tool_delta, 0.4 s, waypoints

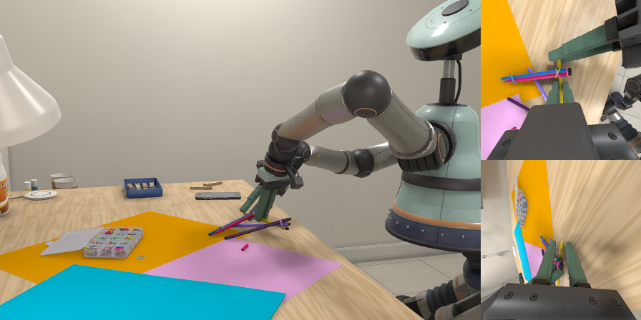R 20 387 1414, -62 62 -49, 49 79 37, 20. L 54 383 1364, -23 92 31, 79 0 61, 7. Camera 417, 0 17 98, 100 0 0

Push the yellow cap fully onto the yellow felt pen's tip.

R499501501500500500480 L500500500500500500493
